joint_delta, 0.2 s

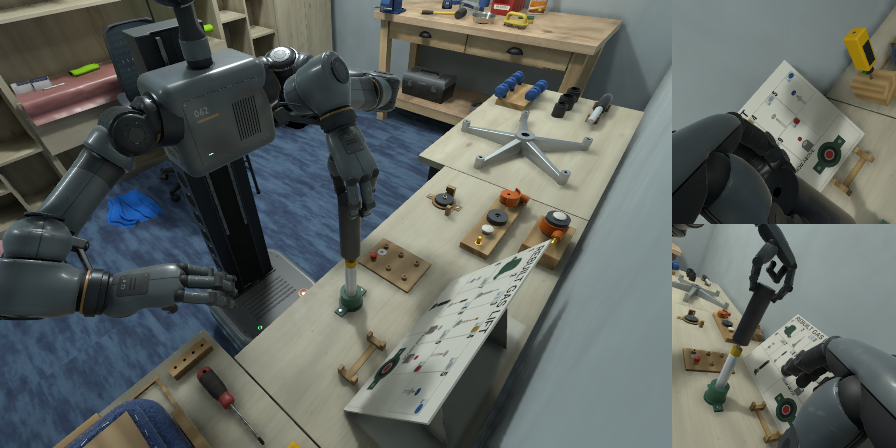R joints 9 61 20 109 111 -81 -27, 507 -319 1041, 5 42 -91, 58 73 37, 96, tips 17 -13 122, 29 106 123, 6 107 125, -18 107 121. L joints 77 39 -50 108 57 -93 60, 579 -27 1106, 0 1 -100, -96 28 1, 35, tips 17 -20 124, 26 -71 125, 6 -71 125, -14 -42 57. Torso joints 613. Base. Camera 925 -381 1525, -53 49 -69, 70 71 -4

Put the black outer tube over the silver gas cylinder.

R499500501501500500500500 L469501480515469521509485t503474493i499514497m500513496r500501500
